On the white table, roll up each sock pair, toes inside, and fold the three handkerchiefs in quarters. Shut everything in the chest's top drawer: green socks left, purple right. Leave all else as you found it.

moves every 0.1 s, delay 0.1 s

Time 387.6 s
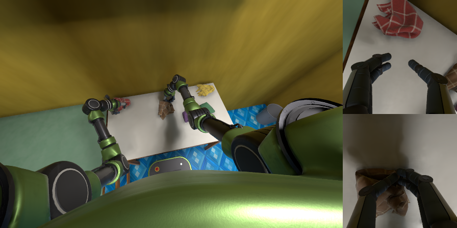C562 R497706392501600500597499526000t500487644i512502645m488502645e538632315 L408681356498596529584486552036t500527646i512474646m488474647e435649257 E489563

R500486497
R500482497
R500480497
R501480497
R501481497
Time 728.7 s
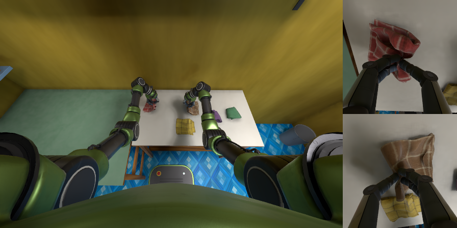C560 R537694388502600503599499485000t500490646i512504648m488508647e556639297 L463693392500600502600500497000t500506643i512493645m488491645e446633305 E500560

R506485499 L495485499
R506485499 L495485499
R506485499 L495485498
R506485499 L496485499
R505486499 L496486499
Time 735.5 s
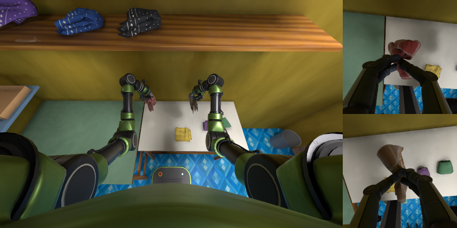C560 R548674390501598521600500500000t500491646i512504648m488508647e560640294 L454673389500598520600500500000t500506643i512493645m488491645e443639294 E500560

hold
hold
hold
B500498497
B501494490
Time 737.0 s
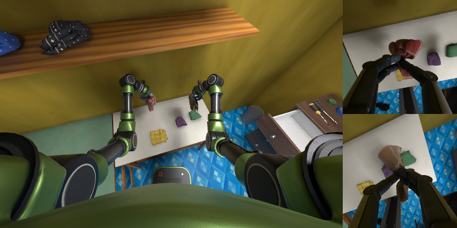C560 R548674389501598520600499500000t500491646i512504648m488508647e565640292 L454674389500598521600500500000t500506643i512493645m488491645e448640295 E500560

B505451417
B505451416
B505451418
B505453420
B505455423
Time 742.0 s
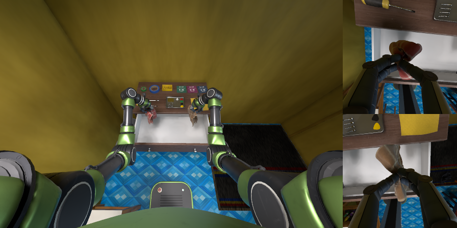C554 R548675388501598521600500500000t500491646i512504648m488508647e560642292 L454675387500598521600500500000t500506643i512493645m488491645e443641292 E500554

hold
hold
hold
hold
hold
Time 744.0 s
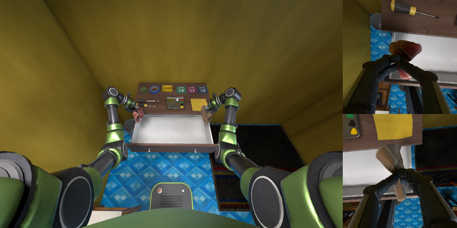C554 R577674388500598522600500500000t500491646i512504648m488508647e571639295 L425674389500597522600500500000t500506643i512493645m488491645e432638295 E500554

hold
hold
hold
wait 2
L501499499
hold
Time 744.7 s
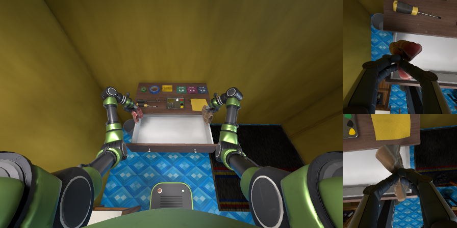C554 R577674388500598522600500500000t500491646i512504648m488508647e571639295 L425674389499597522600501500000t500506643i512493645m488491645e431638295 E500554

L501499500
hold
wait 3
R500500498 L500500498
R500504498e500504501 L500504498e499503502
R500510498e500510501 L500510498e499509502
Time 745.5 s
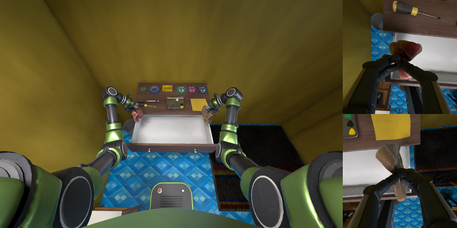C554 R577674388500598522600500500000t500491646i512504648m488508647e571639295 L425674389499597522600501500000t500506643i512493645m488491645e431638295 E500554

R500518499e501518501 L500517499e499517502
R500524499e500523501 L500524499e499523502
R500531499e500527501 L500531499e499526502
R500532499e500528501 L500532499e500527501
R500532499e500528500 L500532499e500527501
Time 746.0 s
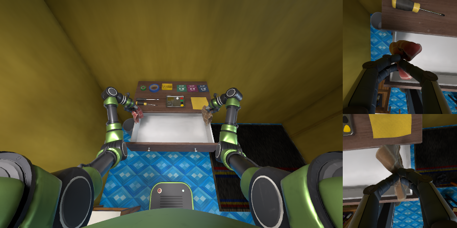C554 R577675388500598522600500500000t500491646i512504648m488508647e571639294 L425675389500598522600501500000t500506643i512493645m488491645e431638295 E500554

R500528499e500527501 L500528499e499527502
R500527499e501527501 L500527498e499527502
R500526499e501527502 L500527498e499527502
R500527499e501527501 L500527499e499527502
R500527499e500527501 L500528499e499527502
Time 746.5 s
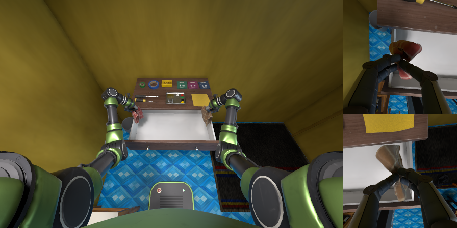C554 R577675388500598522600500500000t500491646i512504648m488508647e571639295 L425675389499597522600501500000t500506643i512493645m488491645e432638295 E500554

R500527499e500527501 L500527499e499527502
R500527499e500527501 L500527499e499527502
R500527499e500527501 L500527499e499527502
R500527499e500527501 L500527499e499527502
R500527499e500527501 L500527499e499527502
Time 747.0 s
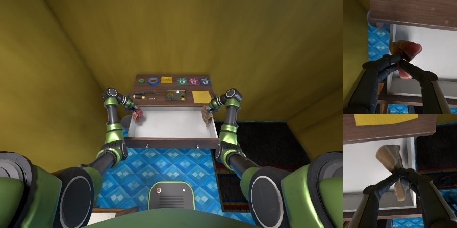C554 R577676388500598522600500500000t500491646i512504648m488508647e571639295 L425675389499597522600501500000t500506643i512493645m488491645e431638295 E500554

R500526499e500527501 L500526499e499527502
R500525499e501527501 L500524499e499527502
R500520499e501527502 L500520499e499526503
R500514499e501519502 L500514499e499519503
hold
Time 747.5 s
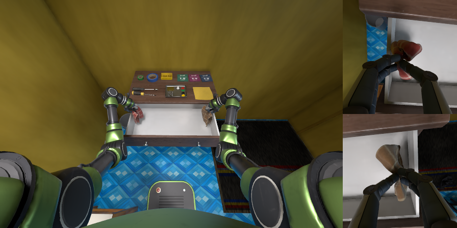C554 R577674389500598522600500500000t500491646i512504648m488508647e571640295 L425674389499597522600501500000t500506643i512493645m488491645e431639296 E500554

hold
L500500498
hold
hold
hold
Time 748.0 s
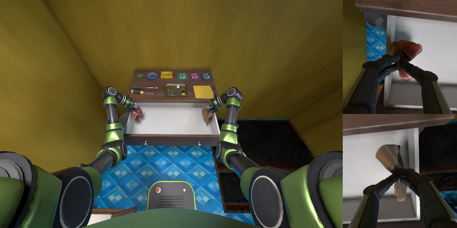C554 R577674389500598522600500500000t500491646i512504648m488508647e571639295 L425674389499597522600501500000t500506643i512493645m488491645e431638296 E500554

hold
hold
hold
hold
hold
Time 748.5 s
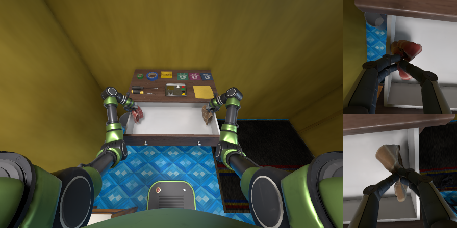C554 R577674389500598522600500500000t500491646i512504648m488508647e571639295 L425674389499597522600501500000t500506643i512493645m488491645e431638296 E500554

R498502498 L502502499
R495505499501500499500 L505505499500501501500
R492510499501500498500 L509510499500501502500
R488514499501500497500 L512514499500501503500
R486517499501501496500 L515518498501500504500
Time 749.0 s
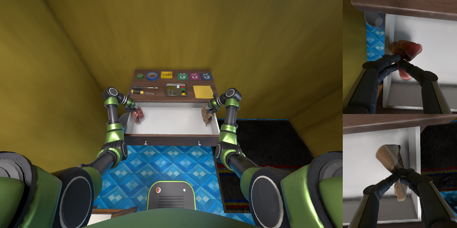C554 R575676389502597523600498500000t500491646i512504648m488508647e570640294 L427676389498597522600502499000t500506643i512493645m488491645e433638295 E500554

R484518499501501496500 L517519498501500504500
R482518499501500495500 L519519498501500504500
R481518499500500495500 L519518499500500504500
R480517500500500495500 L521518499500500504500
R479517500500500496500 L521517499500500505500
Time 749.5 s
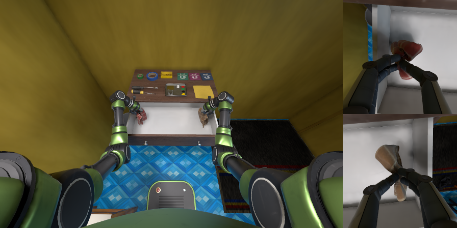C554 R568684389508597523600492499000t500491646i512504648m488508647e565642292 L434684389492597522600508499000t500506643i512493645m488491645e437641293 E500554

R478517499500500496500 L522516500500500505500
R478516499500500496500 L522515499500500505500
R478516499500500495500 L522515499501500504500
R478515499501500495500 L522516499501500504500
R478516499501500495500 L522516499500500504500
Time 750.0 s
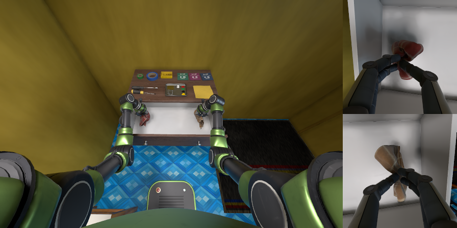C554 R561690389514596523599486499000t500491646i512504648m488508647e561643290 L442690390487596523599514499000t500506643i512493645m488491645e442642291 E500554

R478516499500500496500 L522516499500500504500
R478516499500500496500 L522515499500500504500
R478515499500500496500 L522515499501500504500
R478515499500500496500 L522515499501500504500
R478515499500500496500 L522515499500500505500
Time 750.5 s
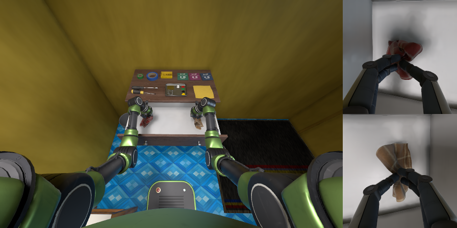C554 R552697389520595523598480499000t500491646i512504648m488508647e557643289 L451697390481596523598520499000t500506643i512493645m488491645e446642290 E500554

R478516499500500496500 L522516499500500504500
R478516499500500496500 L521516499500500504500
R479517500501500496500 L521517499501500504500
R479517499501500496500 L521517499500500504500
R479517499501500496500 L521517499500500504500
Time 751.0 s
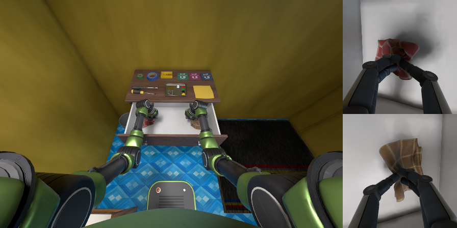C554 R543704389525594523597474499000t500491646i512504648m488508647e553643290 L459703390475594523597526499000t500506643i512493645m488491645e450642291 E500554

R479516499500500496500 L521516499500501504500
R479516500500500497500 L521516499i500505499
R478515500500500497500 L522515499501500503500
R478513500 L522513499m500504499
R479511499 L522511499501500502500i500505498
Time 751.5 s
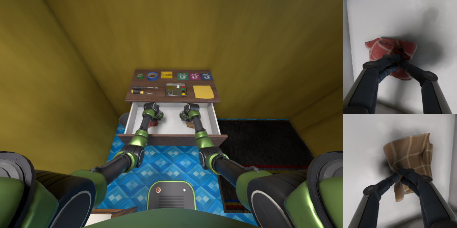C554 R535710389530593523595469499000t500491646i512504648m488508647e549642291 L467710390471593523595530499000t500506643i512493645m488491645e454641292 E500554

R483509499500500499500 L518509499t500495498
R487506499 L514506499500500501500
R492503499 L508504499
R496501499
hold
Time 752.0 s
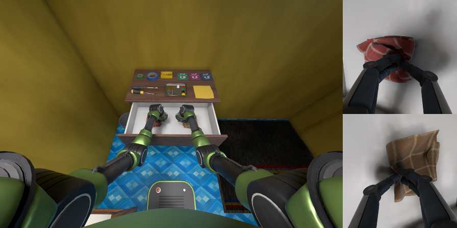C554 R529714389531592523595468499000t500491646i512504648m488508647e547641293 L473714390469592523595532499000t500507643i512493645m488492645e457640294 E500554

hold
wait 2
R499499499t500509495i500494496m500495497 L501499499t500498499i500501499m500501499
Rt500497498i500507499m500505499 Lt500508502i500493501m500493501
R498499499t500487499i500517499m500513500 L502499499t500516502i500486501m500487501
Rt500485500i500519500m500515500 Lt500517502i500485501m500487501
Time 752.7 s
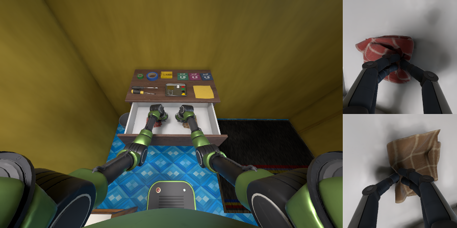C554 R529714389531592523595468499007t500487645i512510646m488512646e546641293 L474714390469592523595532499009t500513644i512487646m488486646e457640294 E500554

R498499499i500514500 L502499499t500511501m500491501
hold
R498500499i500502500m500502500 L502500499t500503501
R498500499t500497500 Lt500503501
L502500499
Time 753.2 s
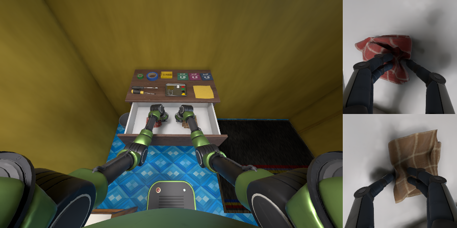C554 R528714389531592523595468499029t500477645i512523646m488523646e546641293 L475714390469592523595532499028t500522645i512477646m488478646e457640294 E500554

Rt500497501 L501500499t500504501
Rt500497501
hold
Lt500505501
Rt500496501
hold
R499498499500499501500 L501498499500500499500
R497494499501499503500 L503494498500500496500
R496487498502499507500t500497501 L503488497502500493500t500504501
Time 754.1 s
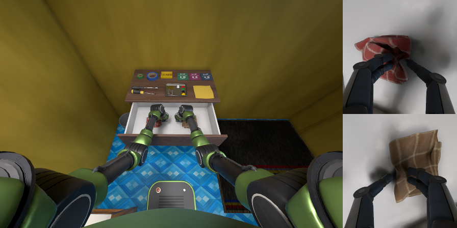C554 R528713389530592523595469499031t500475645i512523646m488523646e546641293 L475713390470592523595531499030t500525645i512477646m488478646e457640294 E500554

R497479497503499510500 L502480495503501490500t500502501
R499473495505499512500t500502500 L501474493505501488500t500498500
R501471493506499512500 L499471493506501488500
R503471493506499511500 L497471493506501488500t500497499
R505471493506499510500 L495471493506501489500
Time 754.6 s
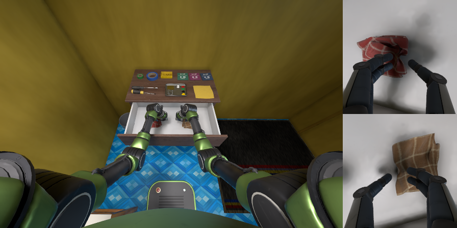C554 R526705388517594528598482499031t500475646i512523646m488523646e550645286 L476705388483594528598518500031t500526646i512477646m488478646e453644286 E500554

R508472494506499510500 L494471494506501490500
R509473493506499510500 L492472493506500490500
R511475493505500509500 L491475493505500491500
R510479493504500507500 L490479494504500493500
R508485495503500505500 L493486495503501495500
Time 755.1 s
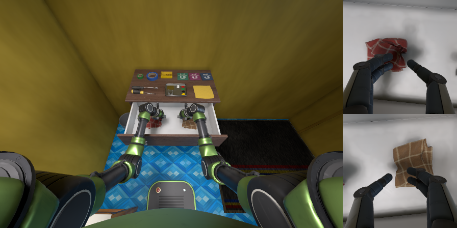C554 R529694386504593536600496499031t500475646i512523646m488523646e554648279 L474694386497593536600504500030t500524645i512477646m488478646e449647280 E500554

L495492498
hold
hold
L500499499
hold
